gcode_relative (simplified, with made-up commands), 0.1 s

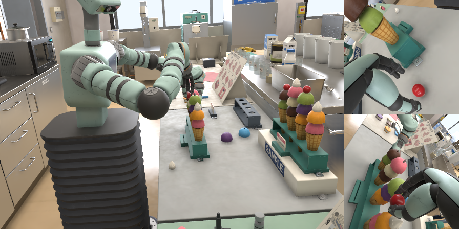R 396 -94 1059, 0 -1 -100, 46 89 -1, 18, tips 12 22 104, 17 53 106, 3 53 105. L 472 240 857, 0 0 -100, 1 100 0, 58, tips 13 -4 104, 18 -75 106, 3 -75 106. Base. Camera 317 -1215 1398, 1 94 -35, 100 -3 -6

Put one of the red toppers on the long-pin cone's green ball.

T1 G91 G1 X12.2 Y8.1 Z10.0 A-0.1 B-0.1 C-4.2 S4.0
